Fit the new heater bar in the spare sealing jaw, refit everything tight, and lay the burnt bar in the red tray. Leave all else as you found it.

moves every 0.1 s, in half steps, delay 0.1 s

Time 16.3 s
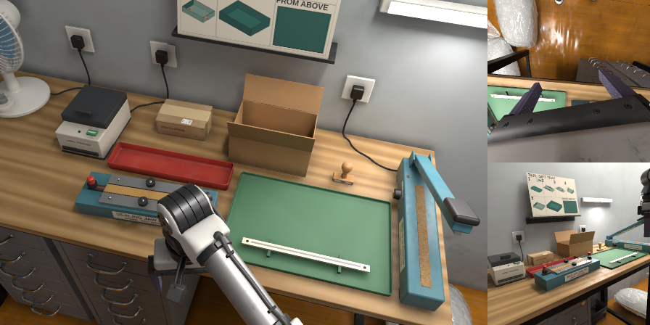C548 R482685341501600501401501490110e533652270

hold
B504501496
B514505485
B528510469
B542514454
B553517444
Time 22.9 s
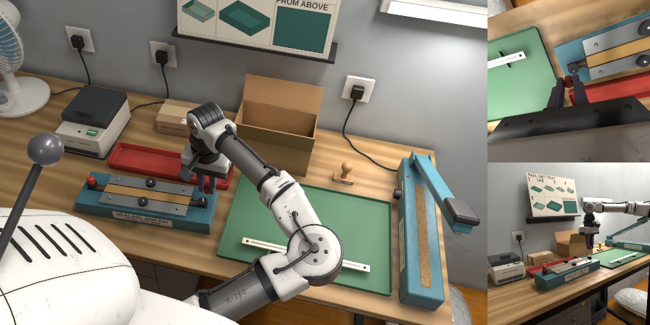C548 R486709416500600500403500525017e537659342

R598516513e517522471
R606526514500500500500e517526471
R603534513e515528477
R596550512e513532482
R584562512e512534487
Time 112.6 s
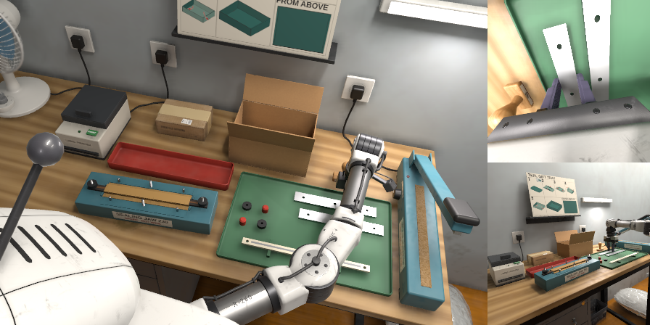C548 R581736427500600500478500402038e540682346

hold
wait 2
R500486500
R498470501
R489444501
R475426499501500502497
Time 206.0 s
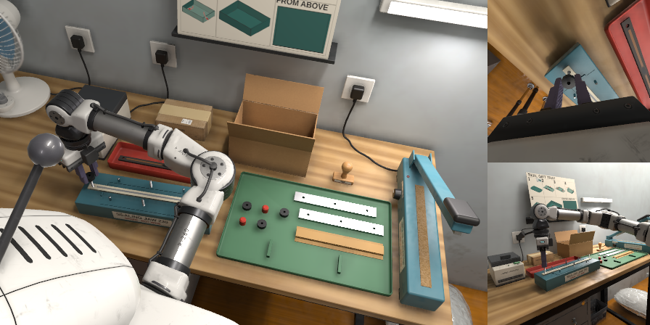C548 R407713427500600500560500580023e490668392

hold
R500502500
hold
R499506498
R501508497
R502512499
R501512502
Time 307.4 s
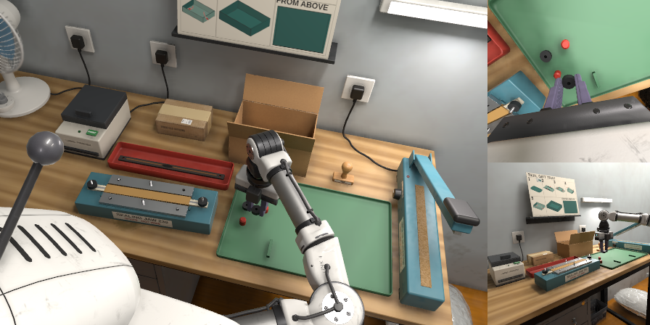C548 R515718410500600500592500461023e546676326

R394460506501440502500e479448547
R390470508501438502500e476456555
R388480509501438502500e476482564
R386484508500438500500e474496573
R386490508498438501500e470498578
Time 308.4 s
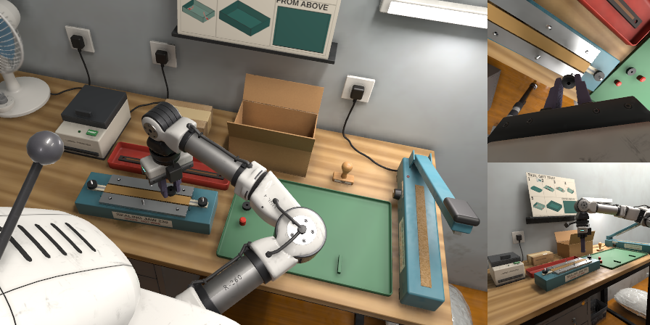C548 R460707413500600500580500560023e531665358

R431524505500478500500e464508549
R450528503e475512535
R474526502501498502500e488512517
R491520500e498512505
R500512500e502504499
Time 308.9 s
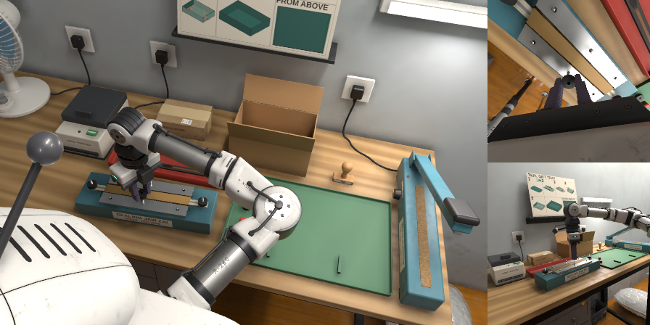C548 R443713414500600500568500573023e522667370

hold
hold
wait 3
R500502500
R501506502
R501510502
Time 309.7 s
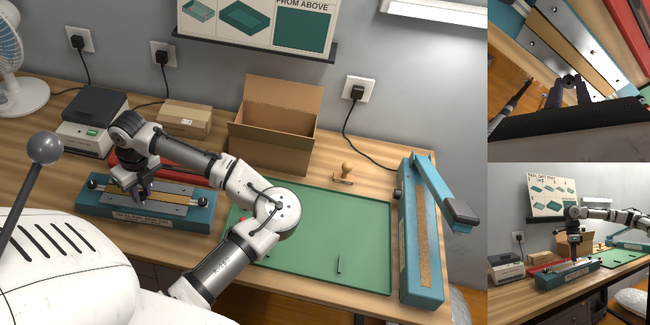C548 R443715414500600500568500574023e523668370

R500512500
R499512498
R499514498
R500500500
hold
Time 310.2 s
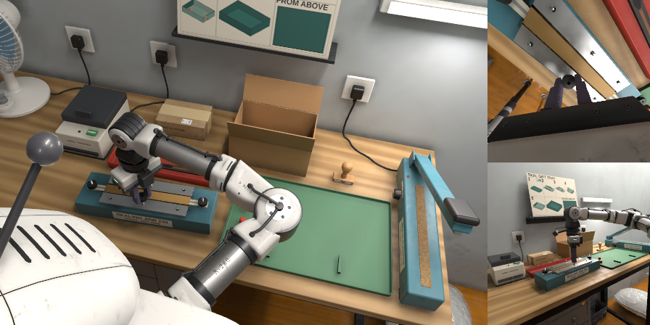C548 R443716414500600501568500573023e523669370

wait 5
R500498500
R500500500
R500504500
R500510500
R500514500
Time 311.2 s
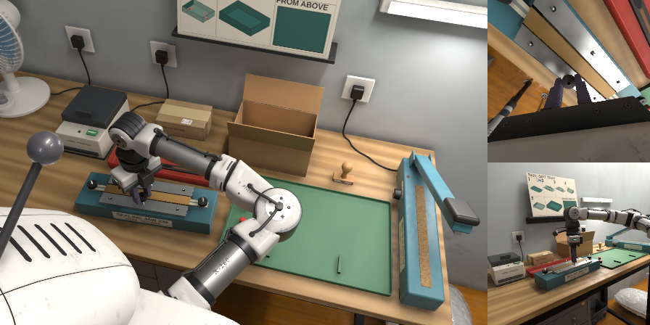C548 R443716414500600500568500574023e523669370

R500500500
hold
hold
hold
hold
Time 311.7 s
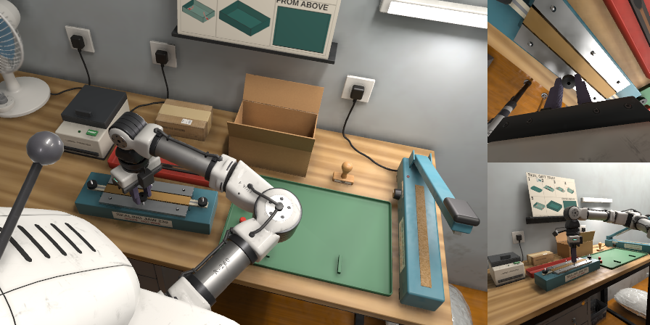C548 R443716414500600500568500574023e523670370

hold
R500498500499500498500
R500494500
R500492500496502497500
R500492500
R500496500496500497500
hold
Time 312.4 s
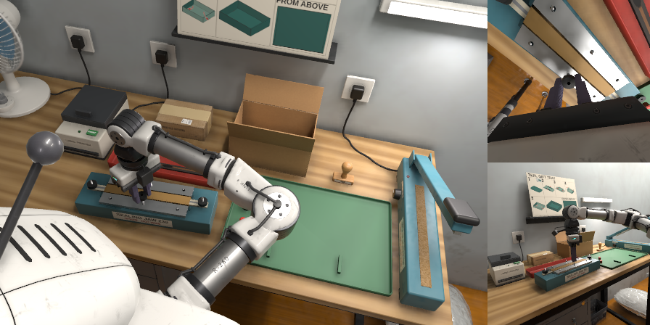C548 R443715414501600499568500573023e522669371

hold
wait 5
R500502500
R500506500
R500510500
R500512500
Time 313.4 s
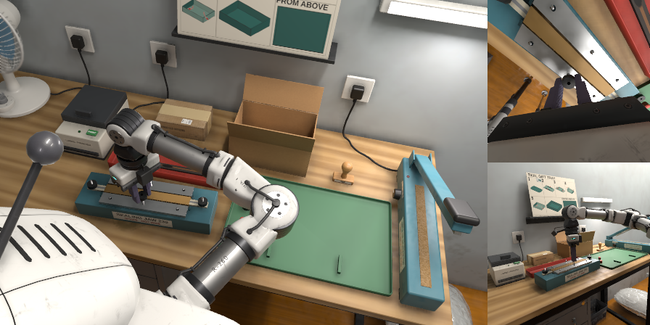C548 R443715414502600498568500573023e521669371

R500512500
R500512500
R500516500
R500512500
R500512500
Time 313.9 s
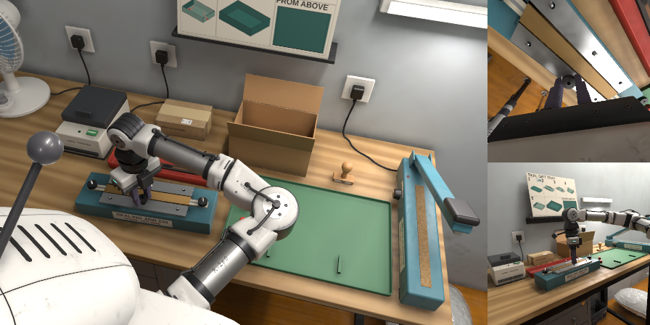C548 R443718414502600498568500573023e522670372

R500512500
R500512500e498500501
R501508502e498498501
R500500500e500502500
R501500502
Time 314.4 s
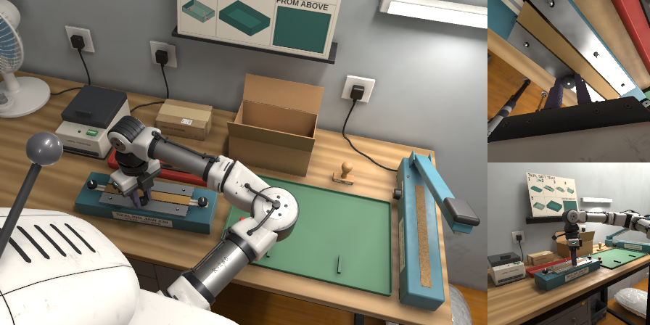C548 R443720413502600498568500573023e522671372

hold
hold
hold
hold
R501502502501544497490
R503502501503590496500e499476494
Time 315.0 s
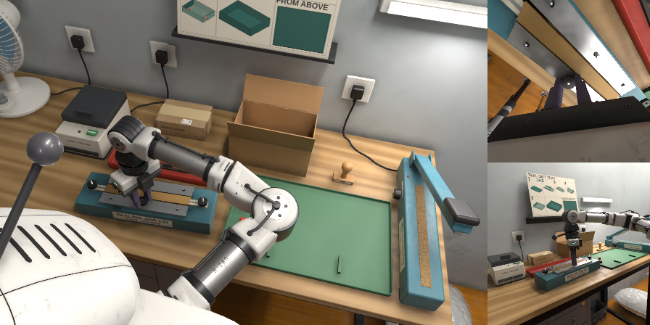C548 R443720413502600498569500572023e522671372

R503502501503616496500
R503502501504618494500e497460490
R503502501504618494500
R503502501503620492500e494458492
R504502500501620493500e493458490
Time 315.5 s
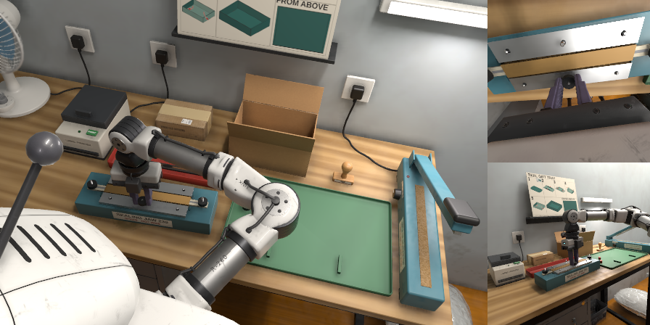C548 R443720413501600498599499483023e522665370

R504502500501618493500
R504502500501618493500e495484498
R504502498501618493500
R504502498501618493500e496490500
R504502498501618493500e497500504
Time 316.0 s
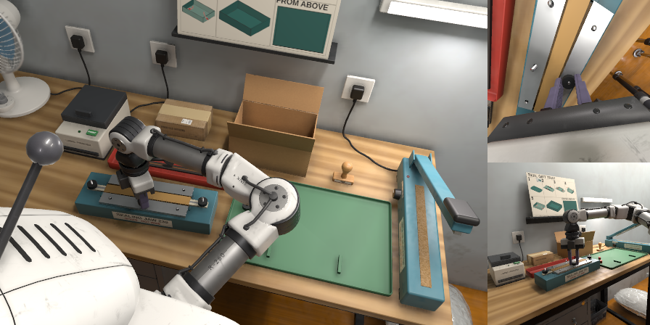C548 R443720413501600498538498407023e521659368

R504502498500620496500
R504502498500620496500e500508504
R503502496500618496500
R501502497502618495500e496492500
R501502497501618493500e496500504
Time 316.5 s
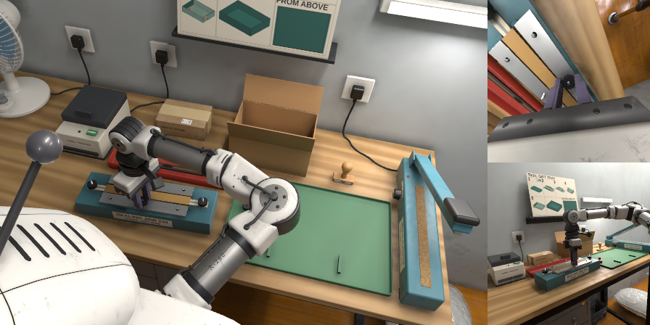C548 R443720413501600498441499419023e521659368

R501502497499618494500
R501502497500618496500e498498501
R501502497502620495500e498498501
R502502499502618495500
R502502499502618495500e497502504
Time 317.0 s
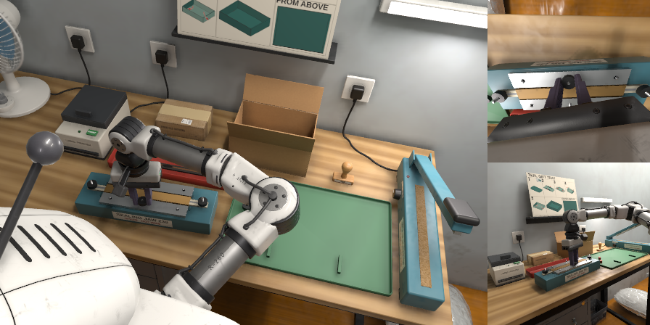C548 R443720413501600498400501508023e521659368

R500502500501618493500
R500502500501618493500e496500504
R500502500501618493500e496498504
R500502500502618495500
R500502500502618495500
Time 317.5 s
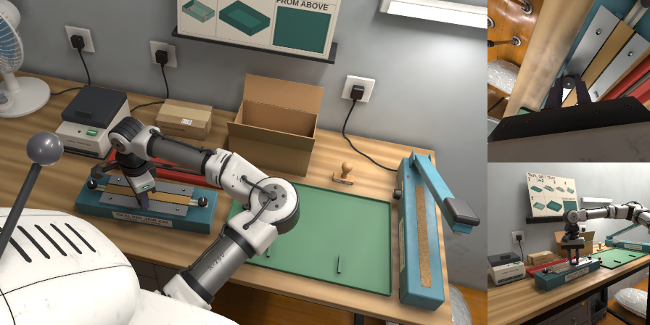C548 R443720413501600498455502589023e521659368

R501502502500610496510e487462493
R501502502500572496509
R503502501499524498500
R502502499498462501500
R501500497499412503500
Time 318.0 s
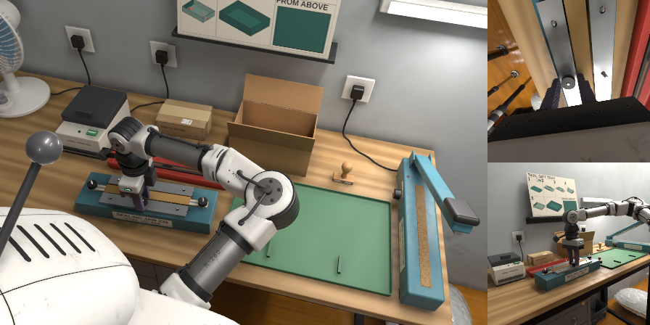C548 R443720414502600498513502599032e519653367

R499500498499384503500e509536509
R500500500496380502500
R501500502496380502500
R500500500497380504500e504538512
R500500500497380504500
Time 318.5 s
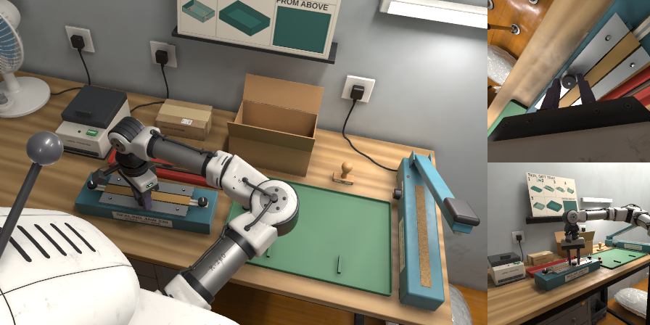C548 R444720413502600498425503566032e521663369

R500500500497380504500e502530508
R498500501497380504500
R500500500497380504500e503526505
R499500498497380504500
R500500500497380504500
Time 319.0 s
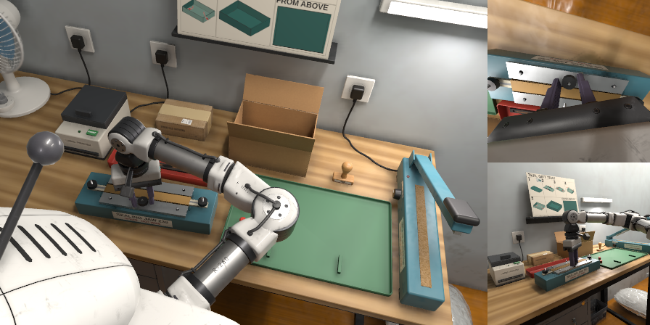C548 R443720413502600498405501468032e522671371

R500502500497380504500e499528507
R500500500497382504500e501490497
R500500500497382504500e499486498
R500500500499380503500
R500500500497380504500e501512502
